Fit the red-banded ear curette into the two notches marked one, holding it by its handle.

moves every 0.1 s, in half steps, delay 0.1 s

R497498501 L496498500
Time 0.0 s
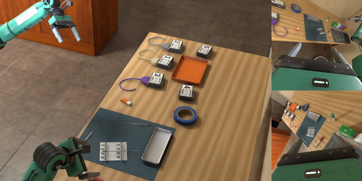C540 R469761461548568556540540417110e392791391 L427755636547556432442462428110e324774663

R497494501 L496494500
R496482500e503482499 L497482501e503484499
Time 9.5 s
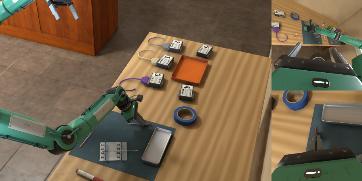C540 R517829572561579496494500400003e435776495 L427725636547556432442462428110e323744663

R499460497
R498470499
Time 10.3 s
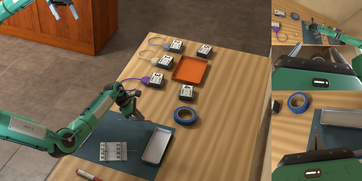C540 R513821568562579498496500400003e436777486 L427725636547556432442462428110e323744663

R428484424499494502500
R423492420499494502500
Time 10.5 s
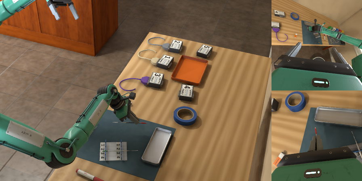C540 R506819561562579499499500400003e435780475 L427725636547556432442462428110e323744663

R423500420500494500500
R424508423500494500500
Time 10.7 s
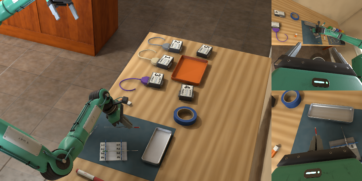C540 R498819552562579501501500400003e432782464 L427725636547556432442462428110e323744663

R426514425500494500500
R443516442499496502500
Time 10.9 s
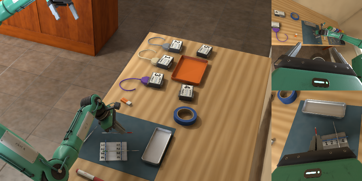C540 R492820546562579502503500400003e431782459 L427725636547556432442462428110e323744663

R462516460499496502500
R482514480
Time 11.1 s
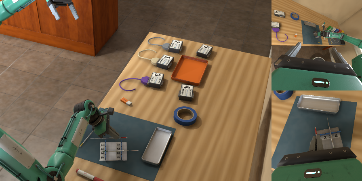C540 R486821541561579503504500400003e429782450 L427725636547556432442462428110e324744663

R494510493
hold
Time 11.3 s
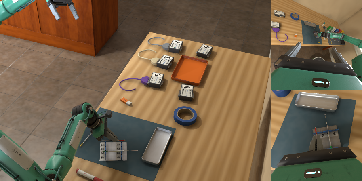C540 R485823539561579503505500400003e428783447 L427725636547556432442462428110e324744663

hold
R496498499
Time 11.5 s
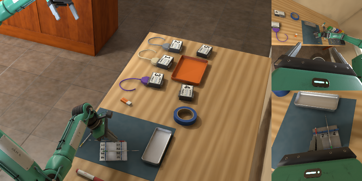C540 R485824540561579503505500400003e428783447 L427725636547556432442462428110e324744663

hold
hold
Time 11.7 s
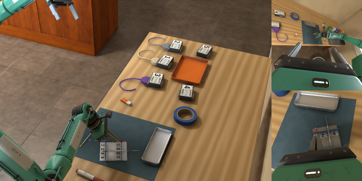C540 R485824539561579503505500400003e427783447 L427725636547556432442462428110e324744663

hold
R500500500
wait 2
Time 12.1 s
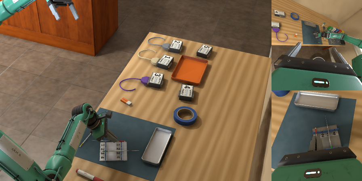C540 R485824539561579503505500400003e427783447 L427725636547556432442462428110e324744663

hold
R498498499501500492500
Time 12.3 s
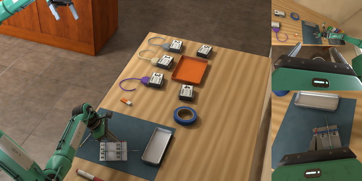C540 R485824540561579503505500400003e427783448 L427725636547556432442462428110e324744663

R498496499501500485500
R496496499501500485500
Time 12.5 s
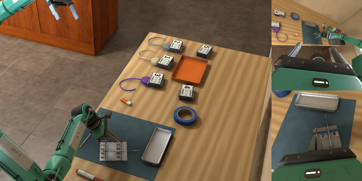C540 R485824540565576503505500400003e427783447 L427725636547556432442462428110e324744663

R496496500500500489500
R497498501500500494500
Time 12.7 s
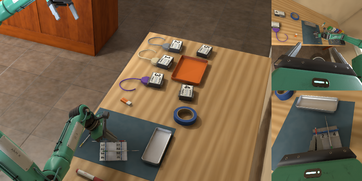C540 R485824539568574504505500400003e426783447 L427725636547556432442462428110e324744663

hold
hold
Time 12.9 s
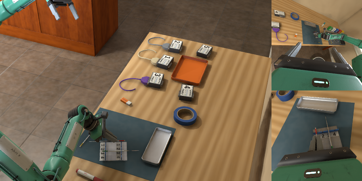C540 R485824540569572504505500400003e426784447 L427725636547556432442462428110e324744663

hold
R499500497
R497502497500502500500
R497504497
